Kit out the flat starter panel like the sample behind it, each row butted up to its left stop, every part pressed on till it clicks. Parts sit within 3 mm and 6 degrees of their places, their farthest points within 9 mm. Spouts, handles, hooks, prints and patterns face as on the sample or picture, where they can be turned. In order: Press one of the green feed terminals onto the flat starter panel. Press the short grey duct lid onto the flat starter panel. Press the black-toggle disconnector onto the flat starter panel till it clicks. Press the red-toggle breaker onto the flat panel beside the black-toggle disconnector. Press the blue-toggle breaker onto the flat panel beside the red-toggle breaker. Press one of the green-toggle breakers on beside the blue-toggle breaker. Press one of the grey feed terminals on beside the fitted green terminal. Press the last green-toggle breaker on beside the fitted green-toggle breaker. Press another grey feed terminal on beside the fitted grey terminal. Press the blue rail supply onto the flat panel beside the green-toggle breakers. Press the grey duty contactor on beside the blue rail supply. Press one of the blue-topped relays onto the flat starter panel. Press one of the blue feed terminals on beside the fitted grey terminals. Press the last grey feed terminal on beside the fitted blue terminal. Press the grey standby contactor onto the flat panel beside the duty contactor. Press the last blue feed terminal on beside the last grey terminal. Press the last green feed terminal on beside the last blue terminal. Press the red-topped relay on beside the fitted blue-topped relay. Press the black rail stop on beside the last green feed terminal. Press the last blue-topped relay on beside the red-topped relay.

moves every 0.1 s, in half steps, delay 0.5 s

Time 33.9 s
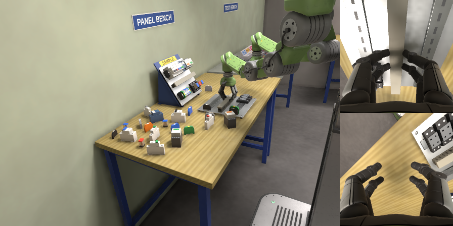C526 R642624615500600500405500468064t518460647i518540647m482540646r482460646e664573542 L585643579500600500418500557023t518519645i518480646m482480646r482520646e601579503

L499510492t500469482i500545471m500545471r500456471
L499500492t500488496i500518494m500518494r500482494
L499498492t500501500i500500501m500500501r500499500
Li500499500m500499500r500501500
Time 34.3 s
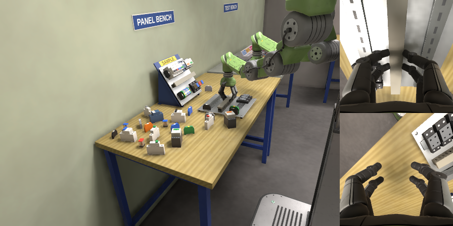C526 R642624615500600500405500468064t518460647i518540647m482540646r482460646e664573542 L585643579500600501418500557023t519519645i518480646m482480646r482519645e600578504

Lt500502500r500501500
R502496494 L500498493i500499499m500499499r500501499
L499486494t500505500i500495500m500495500r500505500
L501472496t500506500i500494500m500494500r500506500
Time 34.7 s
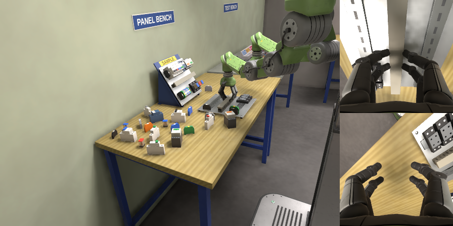C526 R642624615500600499405500468064t518460647i518540647m482540646r482460646e664573542 L585643579500600500418500557025t519520645i518479646m482479646r482520646e601578503

L501464498i500496500m500496500
L501466498t500502501r500502500
L501478498t500500501
hold
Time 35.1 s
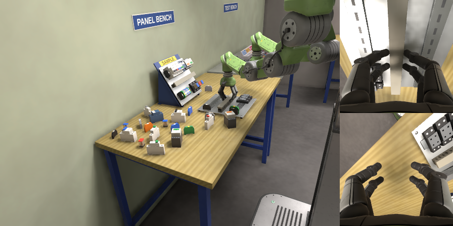C526 R642624615500600500405500468064t518460647i518540647m482540646r482460646e664573542 L585643579500600500418500557030t518523646i518477646m482477646r482523646e601579503

L501498496
hold
B501500501
B505501510
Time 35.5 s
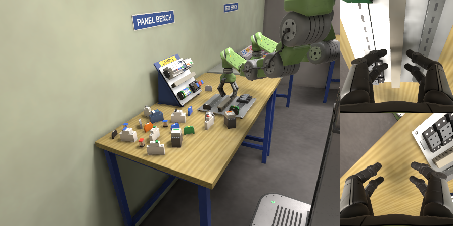C526 R642624615500600499405500468064t518460647i518540647m482540646r482460646e664573542 L585636579500600500418500557040t518528646i518472646m482472646r482528646e601577503

B513503527
B521506546
B528508559
B530509564
B530508561
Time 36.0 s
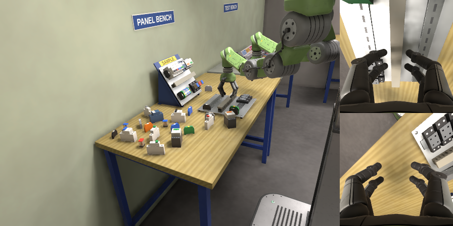C526 R641624615500600500405500468064t518460647i518540647m482540646r482460646e664573542 L585636579500600500418500557040t518528647i518472646m482472646r482528646e601577503

B524507551
B517505536
B507502517
hold
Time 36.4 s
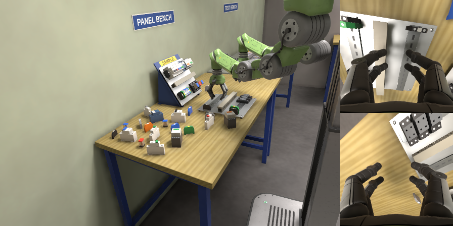C526 R614624615499600499410499455064t518460647i518540647m482540646r482460646e648573545 L563636571500600500411500546040t518528647i518472646m482472646r482528646e590577499

hold
hold
hold
hold
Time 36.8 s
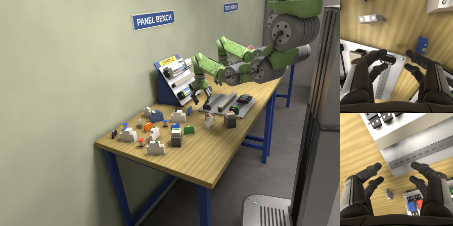C526 R584624610501600499417500444064t518460647i518540647m482540646r482460646e627573545 L539637560501600500406501533040t518528647i518472646m482472646r482528646e576577491

hold
hold
hold
hold
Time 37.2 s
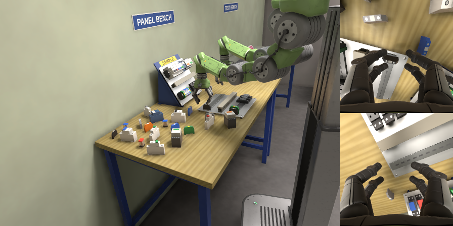C526 R587624611499600499417499444064t518460647i518540647m482540646r482460646e626573546 L542636560500600500406500534040t518528647i518472646m482472646r482528646e576577491

hold
R496498495500498500500t500496500i500504500m500505500r500495500 L499488494500498500500
R490498490500492500500 L496474489500494500500
R475498476500482500500e495516496 L495452476500484500500
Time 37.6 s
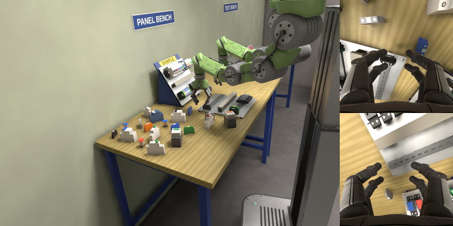C526 R585624610500600499417500444064t518460647i518540647m482540646r482460646e626573546 L540636560500600500406500533040t518528647i518472646m482472646r482528646e576577491

R460498460500468500500i500502500e490524493 L497440460500470500500e499494492
R440498440502450501500t500499500e486530489 L496448439500452500500e503504462
R423498423500436500500 L493468420500438500500
R407498411500426500500e471518488 L491488400500424500500
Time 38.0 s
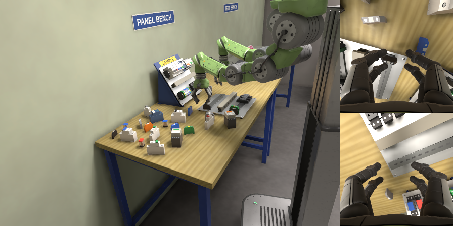C526 R585624610500600499418499443068t518458647i518542647m482542646r482458646e626573546 L541635560500600500405500533040t518528647i518472646m482472646r482528646e576577491

R399498408500420500500 L490496392498414499500
R396498406499416502500 L486500386498408499500
R396498406499416502500 L486500386498408499500
R396498406500416503500 L487502385498408499500
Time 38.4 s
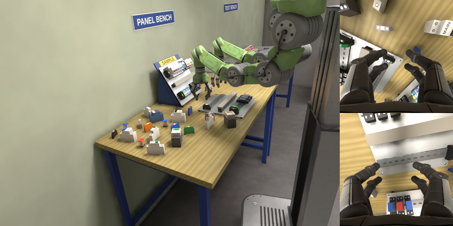C526 R575624601500600500436500423072t518456647i518544647m482544646r482456646e625577544 L539625551500600500400500508040t518528647i518472646m482472646r482528646e576577486

R397498404500416503500 L487500385498406499500
R397498404499416502500 L487500385498406499500
R395496403499416502500 L487500385498408499500
R394498404498416503500 L486500386498408499500
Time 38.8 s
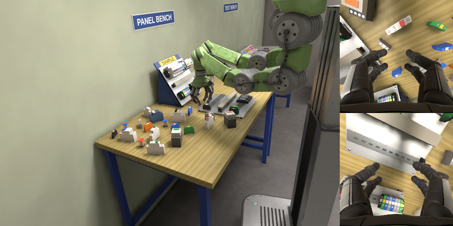C526 R554624583501600500488500401072t518456647i518544647m482544646r482456646e618578542 L536624530500600501413500450040t518528647i518472646m482472646r482528646e580580470

R396500406498416503500 L485500388498408499500e528500451
R401508412499422502500e420468477 L486500396498416499500e522510461
R411516419500428503500e454476485 L491502410498428499500e517512471
R427526434499442504500 L498500433498444499500
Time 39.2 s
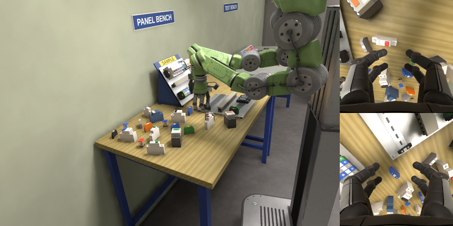C526 R533624564501600500546500411072t518456647i518544647m482544646r482456646e606576539 L534624507500600501461501408040t518528647i518472646m482472646r482528646e585581455

R446532452498458503500 L507500455498458499500
R469522474499474502500 L509498474497476500500
R487514490500488503500 L510500487497488500500
hold
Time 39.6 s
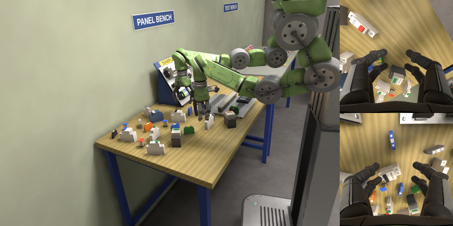C526 R512626545502600500587499450073t518456647i518544647m482544646r482456646e589570535 L530624486500600501521501402040t518528647i518472646m482472646r482528646e592581444

R502502501499500502500
R502500501499500502500
R502500501
hold
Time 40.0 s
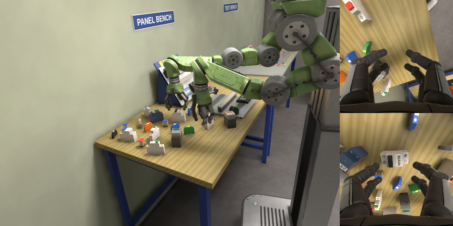C526 R502631536501600500597499476073t518456647i518544647m482544646r482456646e579567531 L530624477500600500545500411040t518528647i518472646m482472646r482528646e595581440

hold
hold
hold
R503498502 L503500502
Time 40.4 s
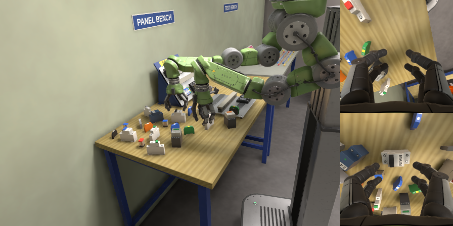C526 R501632536500600500597500477073t518456647i518544647m482544646r482456646e578568531 L531624477500600500546500411040t518528647i518472646m482472646r482528646e596581439

hold
R503498502
hold
L503498500
R503504500t500503500i500497500m500497500r500503500
R502526501t500508500i500492500m500491500r500509500
R502548504t500512500i500488500m500488500r500512500
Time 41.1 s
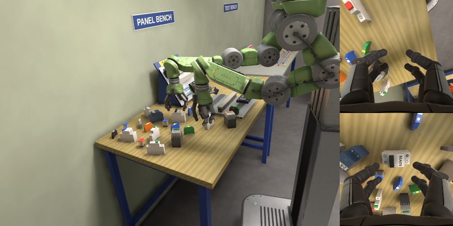C526 R501631536500600500597500477073t518456647i518544647m482544646r482456646e578568531 L531624477500600500546500411040t518528647i518472646m482472646r482528646e596581440

R502546504t500512500i500488500m500488500r500512500
R502528501t500512500i500488500m500488500r500512500
R503510500t500512500i500488500m500488500r500512500
Rt500509500m500488500r500512500
Rt500508498i500487497m500490498r500509498
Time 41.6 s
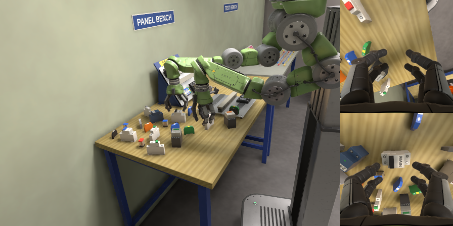C526 R501634537500600500597500477066t518459647i518541647m482541646r482459646e578569531 L531624477500600500546500411040t518528647i518472646m482472646r482528646e596581439

Rt500526488i500463483m500470485r500530485
Rt500541477i500445464m500455468r500545468
R502498501t500545472i500441457m500459466r500542466
R502486501t500544473m500468475r500532475
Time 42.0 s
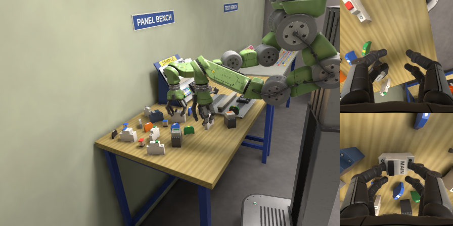C526 R501640537500600500597500477041t518472647i518530647m482526646r482474646e578571532 L531624477500600500546500411040t518528647i518472646m482472646r482528646e596581439

R504470501500504500500t500543474m500468477r500532477
R508440503500510500500
R512420507500520500500
R522426514500540500500
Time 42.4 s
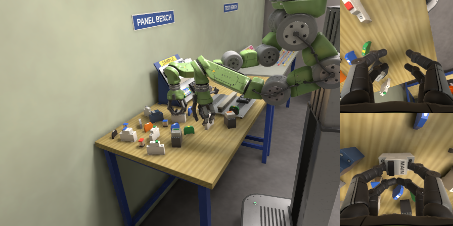C526 R501640537500600500597500477038t518474646i518528647m482505638r482495638e578572532 L531624477500600500546500411040t518528647i518472646m482472646r482528646e596581439

R534452521500558500500
R544478528500576500500
R549490532500588500500
R552498534500596497500
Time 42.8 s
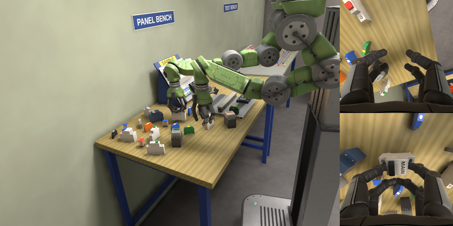C526 R502635537500600500597500474037t519475646i518529646m482505639r482495639e579570532 L531624477500600500546500411040t518528647i518472646m482472646r482528646e596581439

R553498536500598497500
R553498536501600498500e539520512
R553498536501600498500e540518510
R553498536501600498500
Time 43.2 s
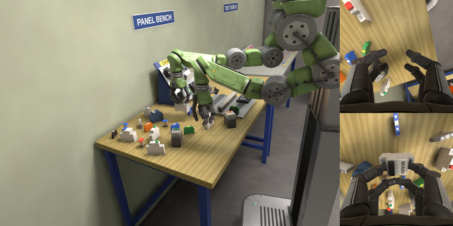C526 R507624541499600500580500440037t519475646i518529646m482504639r482495639e585570533 L531624477500600500546500411040t518528647i518472646m482472646r482528646e596581439

R553500536500598500500
R553498536500598500500
R553500536500598497500
R552498534500598497500
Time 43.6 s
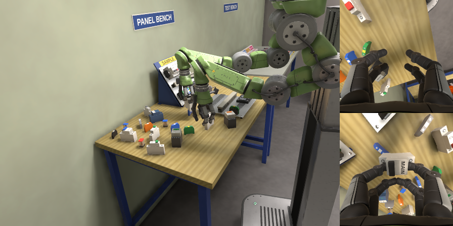C526 R518624548500600500524500403037t519475646i518529646m482504639r482495639e593575535 L531624477500600500546500411040t518528647i518472646m482472646r482528646e596581440

R553498536498598499500
R555498534500598500500e535510504
R555498534501598498500e536502502
R553498533501598498500e534494501 Le495516504
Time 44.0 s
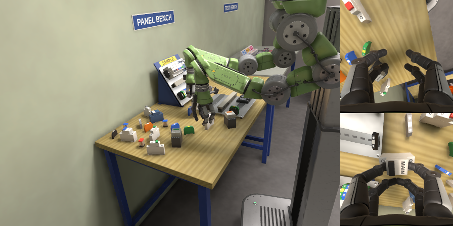C526 R529624556499600500455500411037t519475646i518529646m482504639r482495639e602580537 L531624477500600500546500411040t518528647i518472646m482472646r482528646e596581440

R553500533498596499500e533496500
R547500531498588499500e527500501
R539498527500578500500e523498500
R533500520501560498500e517500501
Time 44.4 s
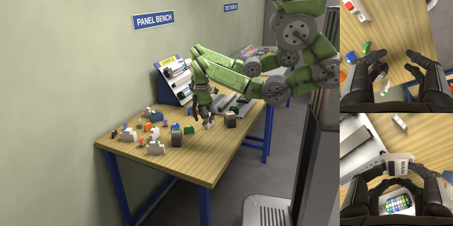C526 R539624563499600500408499460037t519475646i518528646m482504639r482495639e609584538 L531624477500600500546500411040t518528647i518472646m482472646r482528646e596580440

R523498513501540498500e510500500
R512500507500522500500e504504501
R506504502500510500500
hold
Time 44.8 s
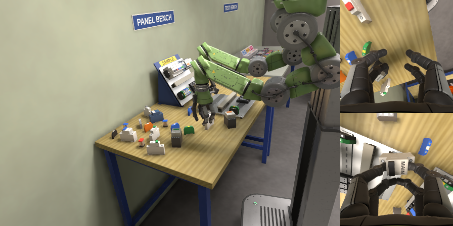C526 R550624570499600499403500526037t519475646i518529646m482504639r482495639e616584538 L531624477500600500546500411040t518528647i518472646m482472646r482528646e595582440

hold
hold
hold
hold
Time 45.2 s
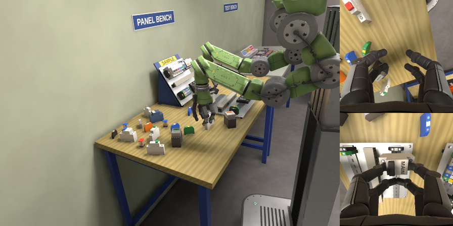C526 R554625573500600500417500555037t519475646i518529646m482504639r482495639e619585538 L531624477500600500546500411040t518528647i518472646m482472646r482528646e595582440

hold
hold
R500498497
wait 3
R504500495
R504504495
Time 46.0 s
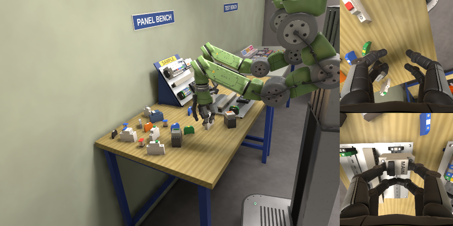C526 R554625573500600500417500556037t519475646i518529646m482504639r482495639e619585538 L531624477500600500546500411040t518528647i518472646m482472646r482528646e595582440

R504516495
R502528497
R501536498
R501536498
R500530497
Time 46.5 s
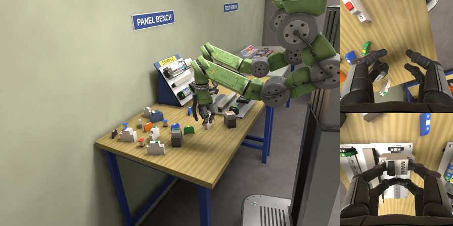C526 R554626573500600500417500556037t519475646i518529646m482504639r482495639e619585538 L531624477500600500546500411040t518528647i518472646m482472646r482528646e595582440

R499522494
R501518496
R501520498
R501528498
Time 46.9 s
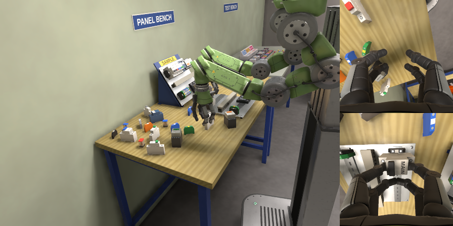C526 R554631572500600500417500556037t519475646i518529646m482504639r482495639e620589537 L531624477500600500546500411040t518528647i518472646m482472646r482528646e595582440

R502536497t500542476m500468475r500532475
R504536498t500543476i500442460
hold
hold
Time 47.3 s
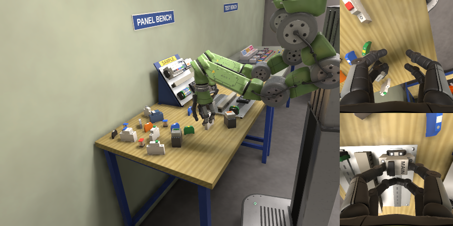C526 R554636572500600500417500556037t518475646i518528646m482504639r482495639e620592537 L531624477500600500546500411040t518528647i518472646m482472646r482528646e595582440

R502516497t500535484i500453474m500474482r500526482
R502500497t500513496i500482495m500490495r500510495 L492500504500498500500
R501498496t500499500i500499501m500500501r500500501 L486498505500496500500
Rt500499500i500500501m500501500r500499500 L482498501500494500500
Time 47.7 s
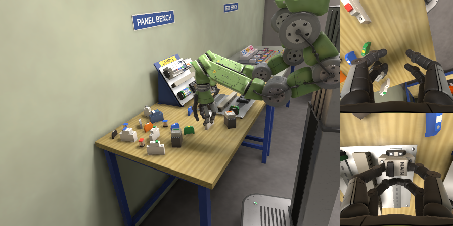C526 R554637572498600500418498557037t518474644i518527645m482504639r482495639e620593537 L532624477500600500546500411040t518528647i518472646m482472646r482528646e595582440

Rt500499500i500501500m500501499r500499499 L472498494500492500500
R504498495t500499500i500502500m500501499r500499499 L463498482500488500500
R502486497500498500500t500495500i500505500m500508502r500492502 L458498463502484501500
R502472497500496500500t500488501i500512500m500524505r500476505 L460500444502480501500
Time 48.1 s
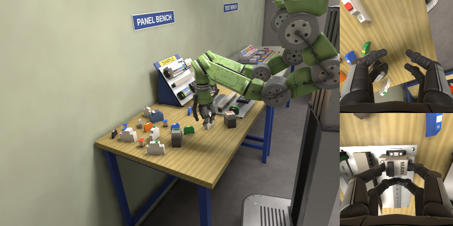C526 R554637572499600499418500557038t518473645i518528645m482505639r482495639e620592537 L531624477500600500547500412040t518528647i518472646m482472646r482528646e595583440

R502458494500488500500t500483501i500517500m500531506r500469506 L465500428500476500500
R500452487500476500500t500488501i500512500m500527504r500473504 L470498417500474500500
R497466480500456500500t500495501i500504501m500516502r500484502 L472498411499474502500e489506484
R495486474501436498500t500501500m500508500r500492500 L475500411499474502500e488510486
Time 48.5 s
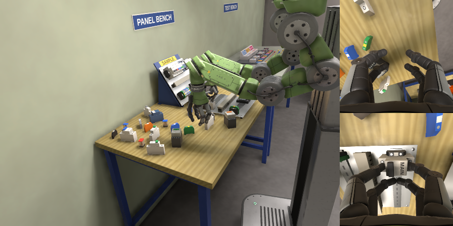C526 R554637572500600500417500556044t518470645i518530646m482507640r482492640e620592537 L525624476500600500552500414040t518528647i518472646m482472646r482528646e591582442

R494498465501420498500i500499500m500504500r500496500 L476500416499476502500
R492498461500410500500 L477500425499478502500
R491500458500404500500 L480500437499482502500
R491500458500402500500 L486498449500484500500
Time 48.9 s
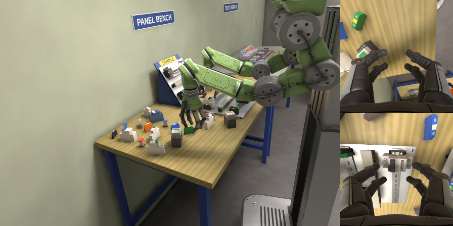C526 R554629571500600500413500549074t518454646i518545646m482536646r482464646e620588537 L517624463501600501565500424040t518528647i518472646m482472646r482528646e588581440

R491500458500400500500 L491498463498488499500
R491498458499400502500 L495498474497492500500
R494500458499402502500 L498498486
R496500456500402500500e500498493 L499498494
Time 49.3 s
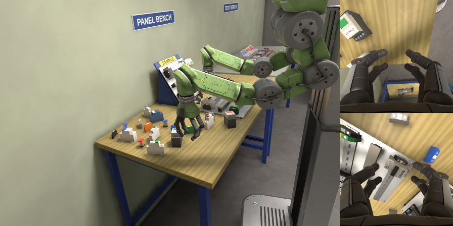C526 R552628564500600500400500498073t518455646i518544647m482544646r482456646e621585535 L511624446500600501577500436040t518528647i518472646m482472646r482528646e585582437

R497500458500400500500e500500493
R500498457500400500500e500502493
R501498458500400500500e503502492
R501500456500402500500e503502492
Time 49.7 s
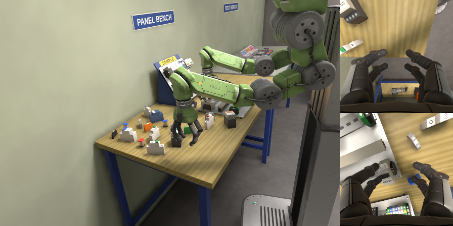C526 R550628556500600500425500433073t518455646i518544647m482544646r482456646e622582533 L508624437501600500582500443040t518528647i518472646m482472646r482528646e583581435

R500500457500402500500e500502493
R501500458500400500500e500500493
R501500458498400499500e500502493
R501498456498400499500e500500493
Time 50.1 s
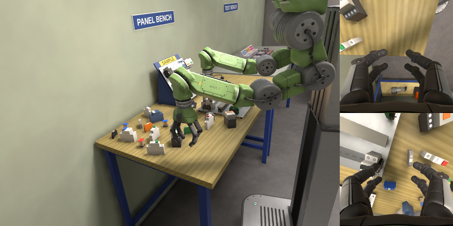C526 R549628547500600500486500401073t518455646i518544647m482544646r482456646e622582531 L508624436500600500583500444040t518528647i518472646m482472646r482528646e582582435

R501498456500402500500e499502494 L503500500
R503498457499402502500e500500493
R501500458499402502500e498500493
R500498457500400500500e498498493
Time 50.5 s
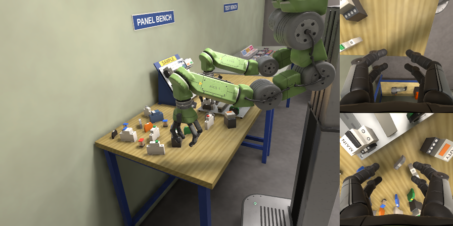C526 R548628538500600501554501416073t518455646i518544647m482544646r482456646e623582529 L508624436500600500583500444040t518528647i518472646m482472646r482528646e582582435

R500500457500400500500e493500492
R500498457500402500500e495500494
R502500461498408499500e495500494
R501502466498416499500e495500494
